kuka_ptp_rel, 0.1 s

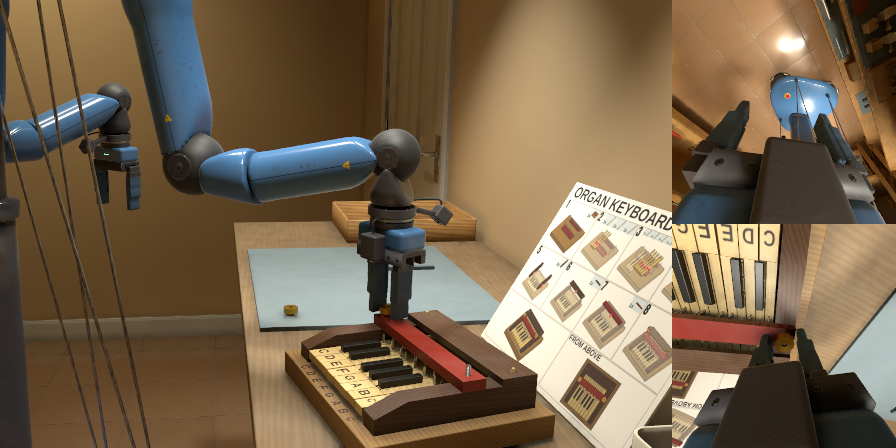R joints 74 5 97 0 -102 122, 188 -586 949, 0 0 -100, 28 96 0, 36. L joints 0 -13 123 0 -109 0, 344 216 985, 0 0 -100, 0 -100 0, 94. Torso joints 835. Base. Camera -713 -1118 1300, 80 56 -21, 58 -82 2

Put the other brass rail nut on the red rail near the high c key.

R: PTP_REL {A1 -0.14, A2 -0.08, A3 1.27, A4 0.00, A5 -1.18, A6 -0.35}
